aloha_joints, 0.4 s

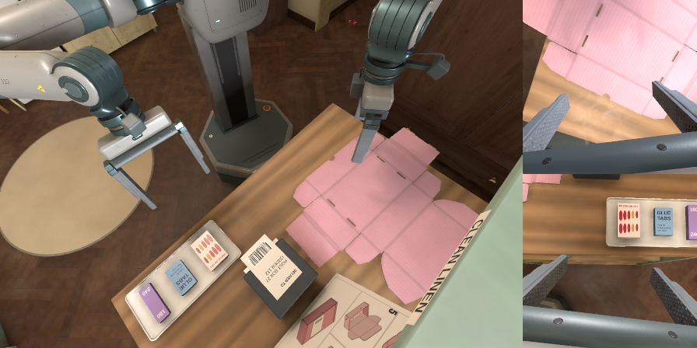R joints 111 72 -102 122 85 -77 45, 567 -387 142, 38 5 -93, 11 -99 -1, 128. L joints 103 18 -97 86 -83 84 -68, 677 40 134, 12 -2 -99, 71 -70 10, 128. Torso joints 638. Base. Camera 870 -313 633, -41 18 -89, 51 86 -6
[1.802, 0.320, -1.690, 1.495, -1.455, 1.473, -1.179, 1.00, 1.941, 1.253, -1.776, 2.135, 1.479, -1.344, 0.788, 1.00, 0.638, 0.000, 0.000, 0.000]

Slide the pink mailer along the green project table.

[1.846, 0.446, -1.960, 1.396, -1.552, 1.187, -0.692, 1.00, 1.941, 1.254, -1.776, 2.135, 1.478, -1.344, 0.786, 1.00, 0.638, 0.000, 0.000, 0.000]
